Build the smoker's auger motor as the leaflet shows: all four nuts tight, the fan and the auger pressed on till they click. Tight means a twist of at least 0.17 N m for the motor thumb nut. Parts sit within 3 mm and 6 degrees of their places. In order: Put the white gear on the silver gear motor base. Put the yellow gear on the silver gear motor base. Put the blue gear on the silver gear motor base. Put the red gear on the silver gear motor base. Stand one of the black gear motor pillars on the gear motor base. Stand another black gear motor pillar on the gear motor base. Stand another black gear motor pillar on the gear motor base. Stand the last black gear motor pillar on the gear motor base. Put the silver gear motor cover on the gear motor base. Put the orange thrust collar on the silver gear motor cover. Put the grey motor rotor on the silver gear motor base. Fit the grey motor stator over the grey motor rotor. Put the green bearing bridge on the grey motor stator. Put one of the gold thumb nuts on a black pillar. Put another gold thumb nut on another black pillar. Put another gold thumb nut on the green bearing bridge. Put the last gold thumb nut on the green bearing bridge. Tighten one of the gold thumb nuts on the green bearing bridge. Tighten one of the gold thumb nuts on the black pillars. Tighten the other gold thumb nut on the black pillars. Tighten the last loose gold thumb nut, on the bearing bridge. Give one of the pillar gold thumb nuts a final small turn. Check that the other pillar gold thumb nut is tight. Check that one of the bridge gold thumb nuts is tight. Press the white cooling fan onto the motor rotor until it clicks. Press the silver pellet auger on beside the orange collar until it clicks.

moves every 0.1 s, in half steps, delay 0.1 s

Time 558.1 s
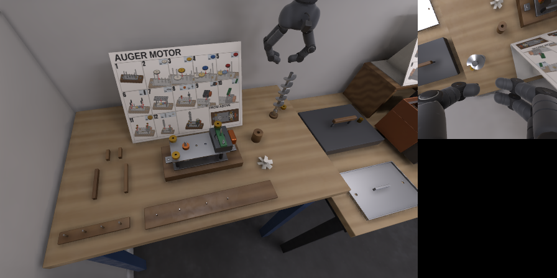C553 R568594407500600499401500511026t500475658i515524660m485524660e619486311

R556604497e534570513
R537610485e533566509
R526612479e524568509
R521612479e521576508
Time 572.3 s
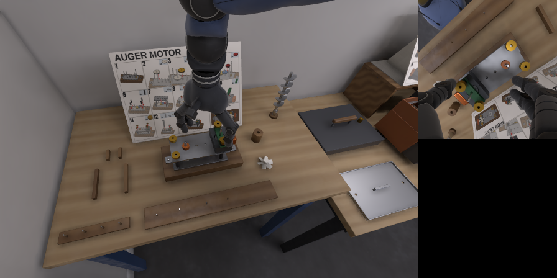C553 R499612340501600499411502547113t500424675i515560678m485560678e597492312

R545478508t500517501e554492502
R562506525t500506501e555508506
R540522530t500496500
R493516523t500492500
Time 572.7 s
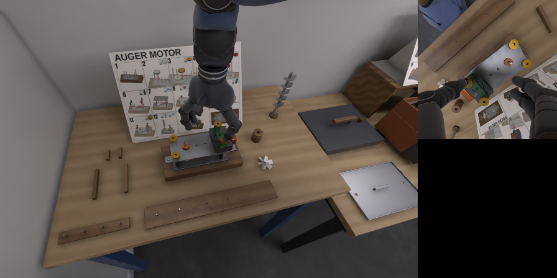C553 R505610341500600500412501547091t500446677i515560678m485560678e604490312

R460506503
R457498478
R459496464
R456494467t500512501
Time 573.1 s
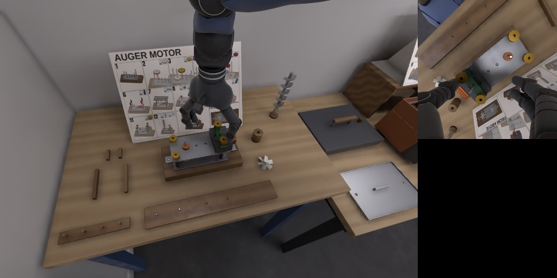C553 R502612344501600499411502546110t500428676i515560678m485560678e600492312

R473484479t500518502
R509468491t500521502e521482497
R545474506t500518501e548484500
R562502525t500509500e553506505
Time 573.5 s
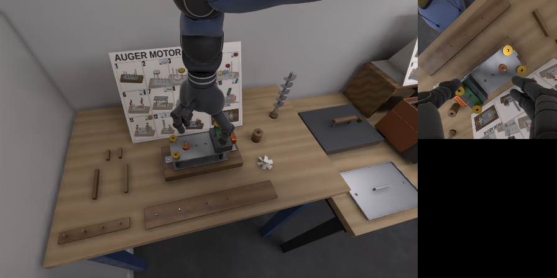C553 R499610339501600499412501547100t500438677i515560678m485560678e598490312

R538522531t500497500e522518505
R491516524t500493500
R460504503t500492500
R459498477
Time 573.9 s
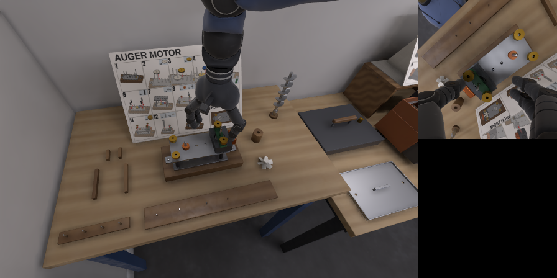C553 R505612345500600499412501547097t500441677i515560678m485560678e603491312

R460496461
R456494465t500511501
R473484479t500517502
R509470491t500520502e521482497
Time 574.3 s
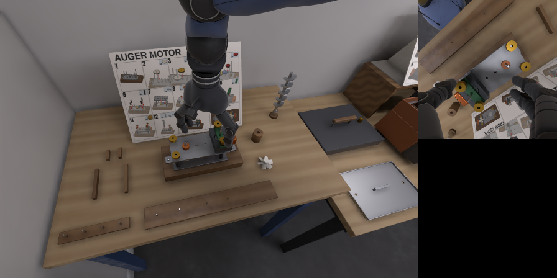C553 R499612340501600499411501546113t500424675i515560678m485560678e597492312

R545476506t500516501
R562504525
R538520531t500498500
R491514524t500494500
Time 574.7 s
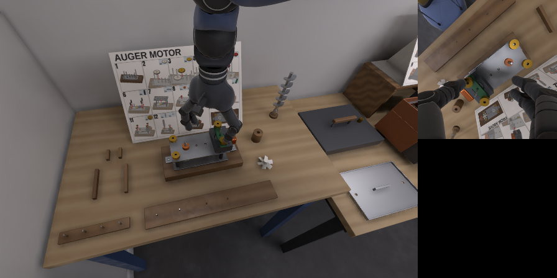C553 R505610341501600500412501547093t500445677i515560678m485560678e604490312

R459504501t500494500
R456498476t500496500
R459496464t500504500
R456496467t500512501e471502498
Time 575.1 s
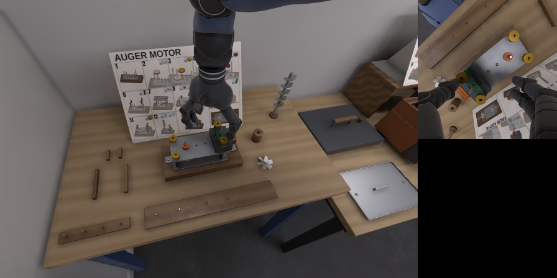C553 R502612344501600499411502546110t500428675i515560678m485560678e600492312

R475486478t500518502
R510470489t500521502
R545476506t500517501
R560504526t500506501
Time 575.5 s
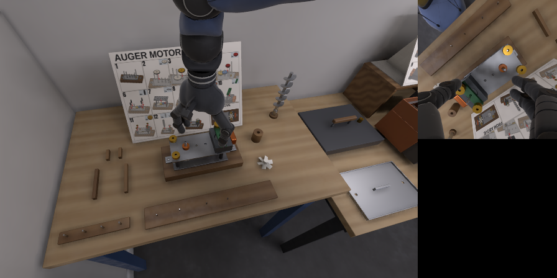C553 R499610339501600499412501547099t500439676i515560678m485560678e598490312

R538520531t500496500
R491516524t500493500
R460504503e458508499
R458498475t500497500e463498497
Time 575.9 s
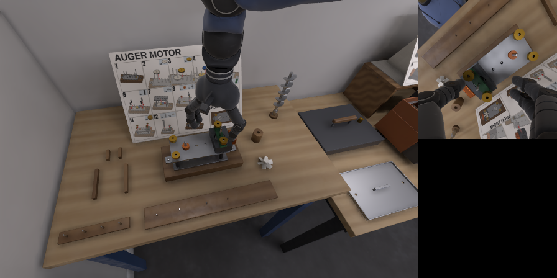C553 R505612345500600499412501547097t500441677i515560678m485560678e603492313

R460496461
R456494465t500511501
R474484481t500517502
R511470491t500520502
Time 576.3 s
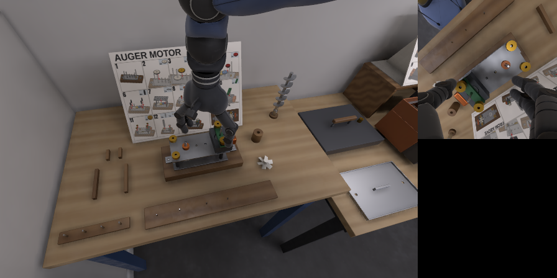C553 R499612340501600499411502546113t500425675i515560678m485560678e597492312

R531468497t500516501
R523480496t500506500
Rt500497500
Rt500494500
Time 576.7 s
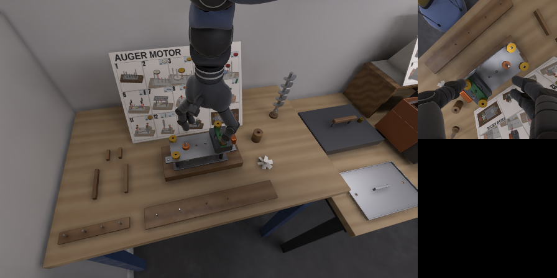C553 R502608339500600499412501547093t500445677i515560678m485560678e602489312

Rt500494500
hold
R504500500
R526512514
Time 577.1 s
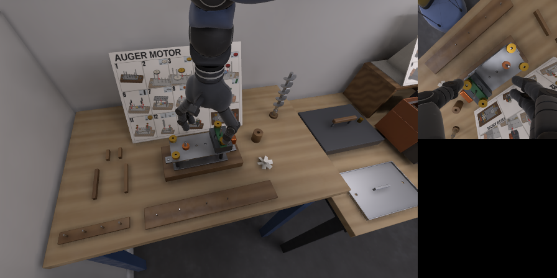C553 R501607339501600499412501547099t500439677i515560678m485560678e602489312

R540526530
R514522531e502516504
R475510518e465508500
R456500489
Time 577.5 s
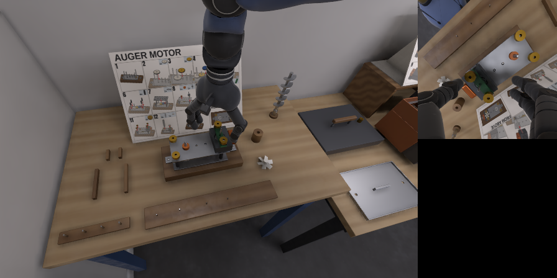C553 R507612344500600499412501547100t500438677i515560678m485560678e605492312

R461496467
R458496462t500509501
R462492473t500515501
R492478486t500519502
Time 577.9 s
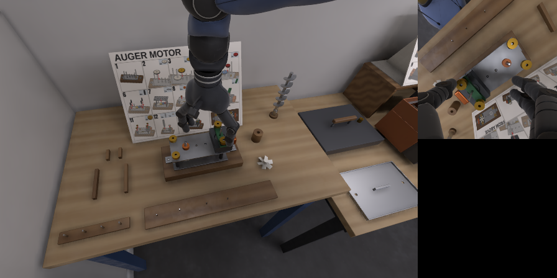C553 R500612341501600499411502546113t500424675i515560678m485560678e598492312

R530470498t500519501
R556490516t500512500e554494502
R555516530t500501500e539510504
R515518528t500494500e500518504
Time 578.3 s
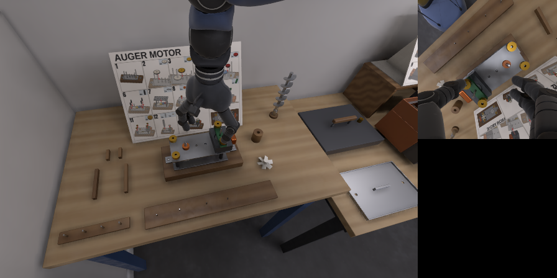C553 R503609341501600500412501547093t500445676i515560678m485560678e603490312

R472510515t500492500e466516502
R455502488t500495500e458508499
R459498468
R459496464
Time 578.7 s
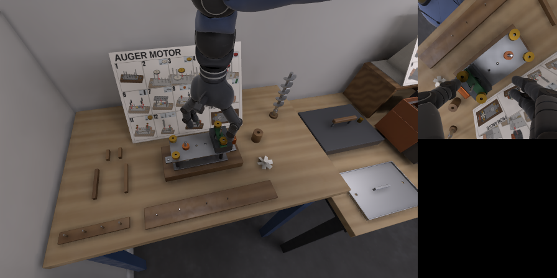C553 R503612345501600499412502547107t500431676i515560678m485560678e600492312

R462492473t500515502
R491480484t500519502
R528472494t500519502
R555490515t500512501
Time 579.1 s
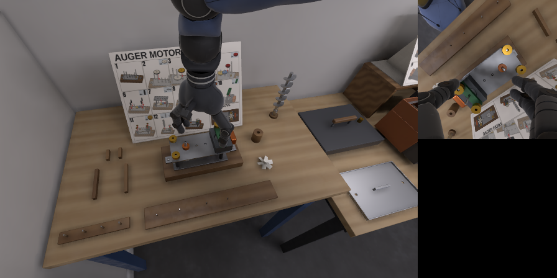C553 R498610339502600499412502547102t500435676i515560678m485560678e597491312

R555514530t500500501e542512505
R517520527t500494500e502514504
R472510515t500493499e465512500
R455502488e458508499
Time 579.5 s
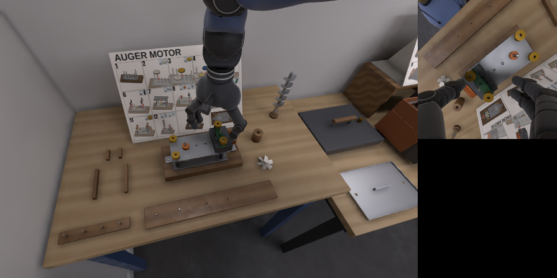C553 R507612344500600499412501547095t500442677i515560678m485560678e604491312

R459496468
R458494462t500508501
R462492473t500515502
R492480486t500518502
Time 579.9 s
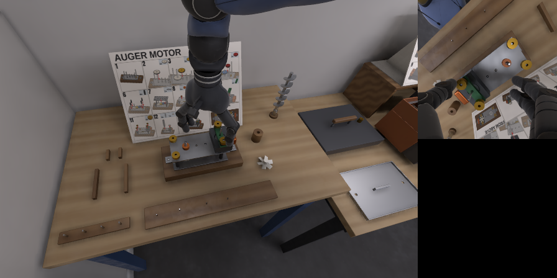C553 R500612341501600499411502546113t500425675i515560678m485560678e598492312

R529472496t500518502
R555490515t500511501
R555514530t500499500e542512505
R515520528t500494500e499514503
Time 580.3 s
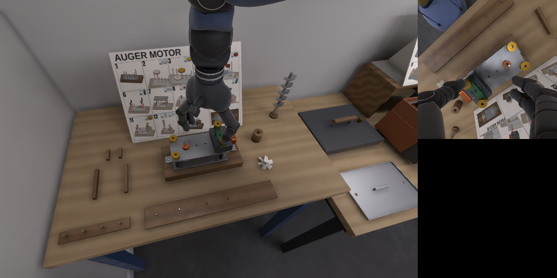C553 R503609341501600500412501547093t500444677i515560678m485560678e603490312

R472508515e463514501
R455500488e458508499
R459496468t500501500e473504499
R459496464t500508500e473506499
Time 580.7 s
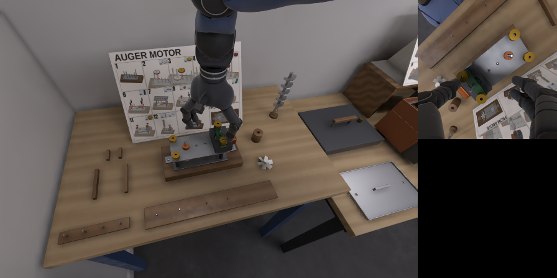C553 R503612345501600499412502547107t500431676i515560678m485560678e600492312

R462492473t500515501e473506499
R492480486t500519502e506496499
R529472496t500518502e538472496
R555490515t500511501e544468495
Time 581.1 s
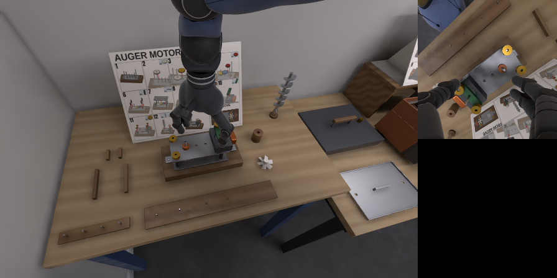C553 R498611339501600499412502547102t500436676i515560678m485560678e597491312

R554514528t500501500e535490500
R515518528t500495500e499512503
R474510516t500493500e466516502
R456502491e461510500
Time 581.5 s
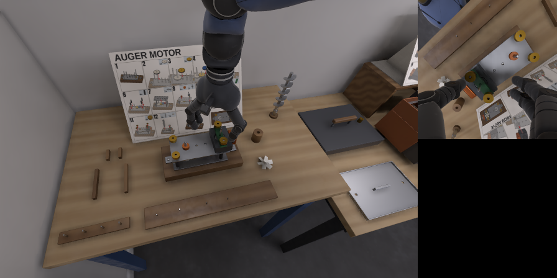C553 R506612344500600499412501547095t500443677i515560678m485560678e603487311

R459498468e471508500
R458496462e473508499
R460494470t500514501e475504498
R491480484t500518502
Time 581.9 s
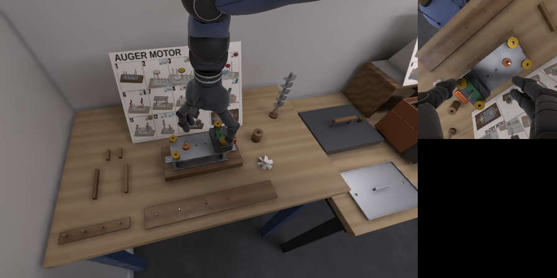C553 R500612341502600499411502546113t500425675i515560678m485560678e596488311

R529472496t500518501
R555490515t500511500
R555516530t500499500
R517520527t500495500
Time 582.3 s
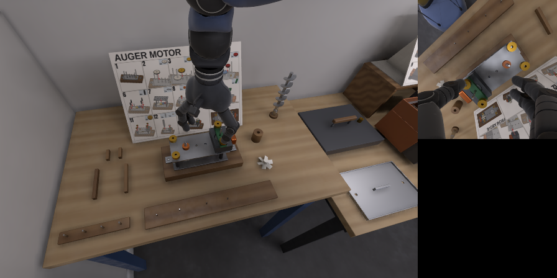C553 R503609340501600500412501547094t500444676i515560678m485560678e601486311

R472508515t500494500
R456498489e455504498
R459496468t500501500e471502498
R459496464t500508501e473506499
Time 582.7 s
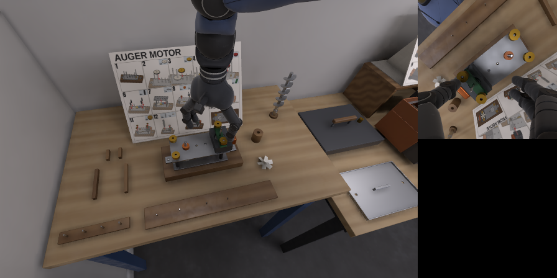C553 R503613345501600499412502547107t500431676i515560678m485560678e599488311

R462494473t500515502e473506499
R491480484t500518502e502496499
R529472496t500518502e542488501
R555490515t500511501e554498504
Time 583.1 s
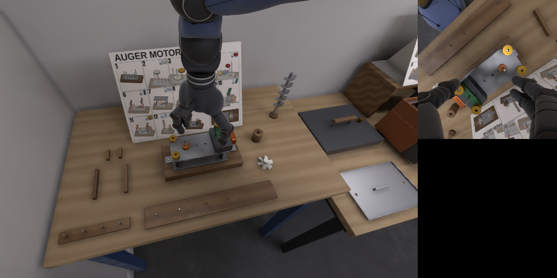C553 R498611339502600499412502547102t500436676i515560678m485560678e595487310

R554514528t500499500
R515518528t500494500
R472510515t500493499
R456502489
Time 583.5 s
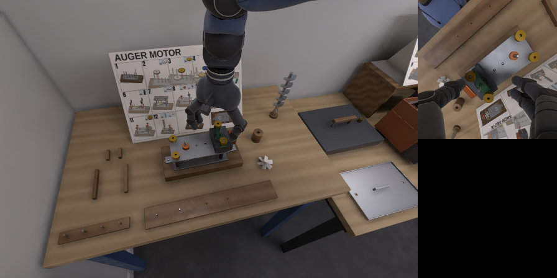C553 R507612344500600499412501547096t500442677i515560678m485560678e603487311

R459498468
R459496464t500508501
R461492472t500514502e472500497
R487480482t500519503
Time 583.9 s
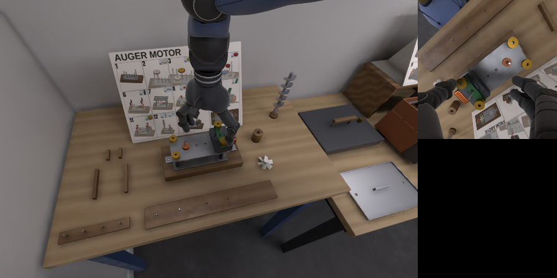C553 R500612341502600499411502546113t500425674i515560678m485560678e597488311

R526472495t500519502
R555492515t500508501
R557516529t500498500
R517520527t500494500
